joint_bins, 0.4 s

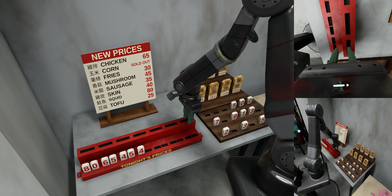R joints -53 32 108 1 40 -59, 339 264 77, -1 0 -100, 93 36 0, 28. Torso joints 490. Base. Camera -294 399 685, 79 5 -61, 3 -100 -5

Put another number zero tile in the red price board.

180 126 132 128 125 76 65 128 128 128 128
